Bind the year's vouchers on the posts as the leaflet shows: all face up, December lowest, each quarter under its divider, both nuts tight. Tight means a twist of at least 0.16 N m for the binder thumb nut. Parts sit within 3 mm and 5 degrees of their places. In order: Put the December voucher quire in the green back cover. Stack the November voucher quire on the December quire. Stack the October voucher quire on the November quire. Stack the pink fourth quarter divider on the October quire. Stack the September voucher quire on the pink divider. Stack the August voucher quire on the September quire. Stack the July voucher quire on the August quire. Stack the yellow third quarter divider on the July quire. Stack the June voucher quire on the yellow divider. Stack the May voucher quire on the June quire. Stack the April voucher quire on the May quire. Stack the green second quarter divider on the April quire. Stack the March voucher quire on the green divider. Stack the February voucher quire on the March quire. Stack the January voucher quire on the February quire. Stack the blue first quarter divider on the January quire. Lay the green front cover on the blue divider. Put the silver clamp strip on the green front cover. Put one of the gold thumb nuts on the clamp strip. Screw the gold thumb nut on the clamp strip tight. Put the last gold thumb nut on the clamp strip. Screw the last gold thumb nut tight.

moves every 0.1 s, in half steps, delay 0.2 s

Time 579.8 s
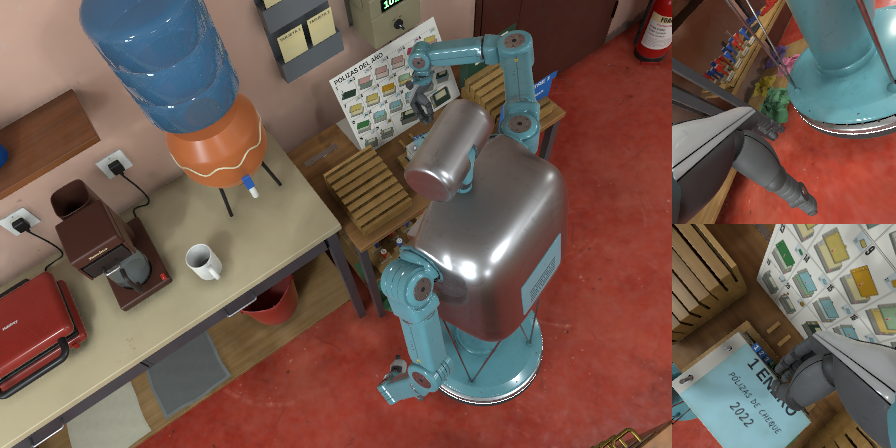C559 R509862548541570442448570548013t517538620i522568627m504564628e571798545 L470976363499599486494486401096t515512623i521394624m504394625e496861344

R541416512522510504500
R556432517525502512500t499497501
R562450518526494518500t499498501
R562462520526490520500
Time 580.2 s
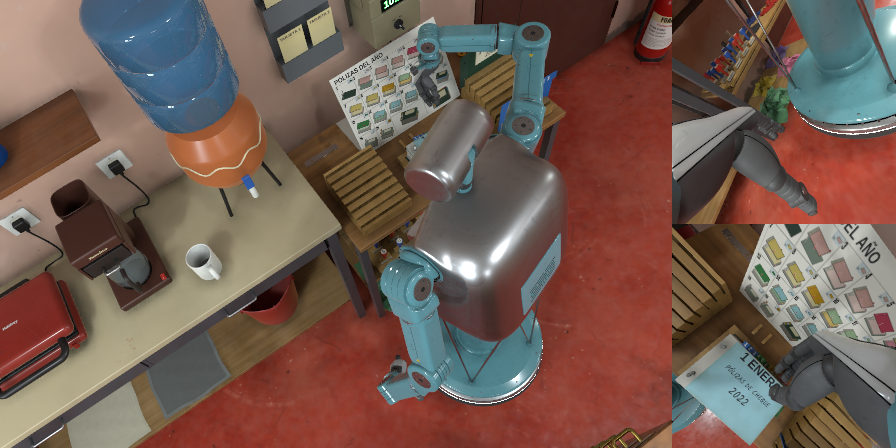C559 R515843550535580451451560563020t515531623i522568627m504564628e579791543 L470976363499599486494486401096t515512623i521394624m504394625e496861344

R562468520526488522500
R562470518526488522500
R562472518526488520500
R550478516522490516500
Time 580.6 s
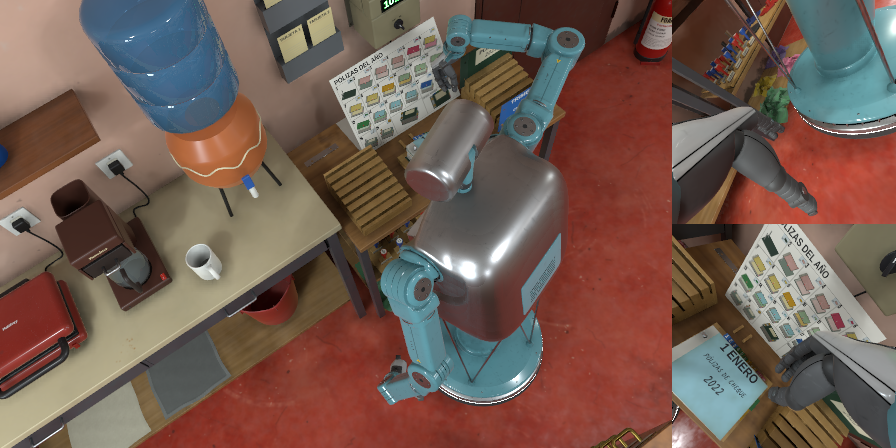C559 R528836555524592470439538569021t514529624i522568628m504564628e599791536 L470976363499599486494486401096t515512623i521394624m504394625e496861344

R535484511515492513500
R517492506
R506498503502498502500
hold
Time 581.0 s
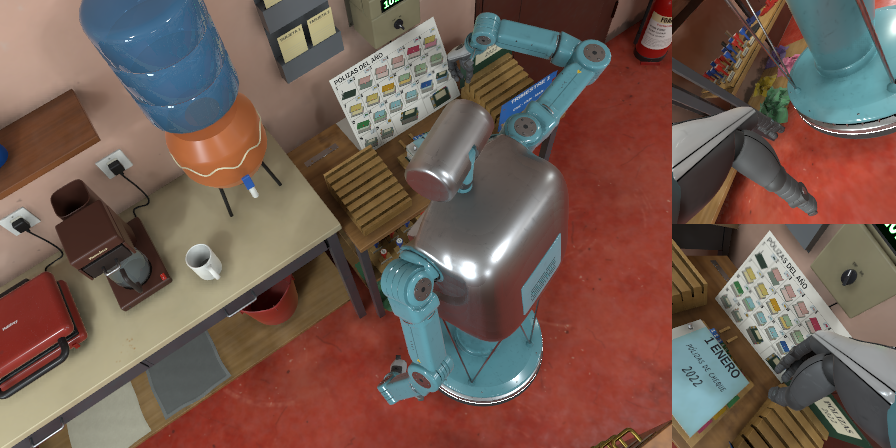C559 R537831558515598485431521569021t514529624i522568628m504564628e613795525 L470976363499599486494486401096t515512623i521394624m504394625e496861344

hold
B500500499
B503500489
B509499472
B515499456
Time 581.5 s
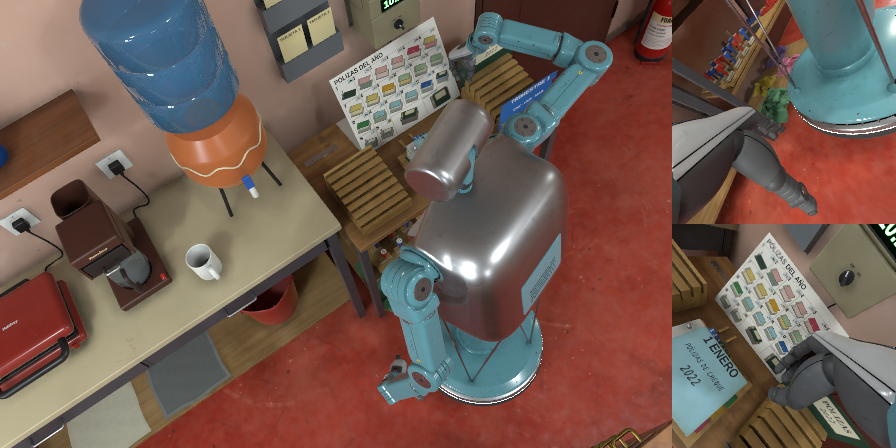C559 R537831559515598486430521569021t514529624i522568628m504564628e614795524 L470976363499599486493486401096t515512623i521394624m504394625e496861344

B518499447
B518499447
B515499456
B509500473
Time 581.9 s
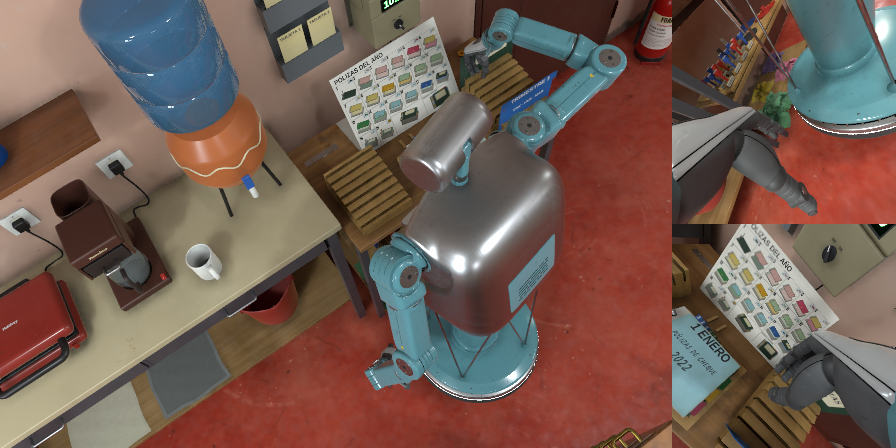C559 R551832562513598484439521577021t514529624i522568628m504564628e623795519 L461976376497599486482486403096t515512623i521394624m504394625e484861354

hold
hold
hold
hold
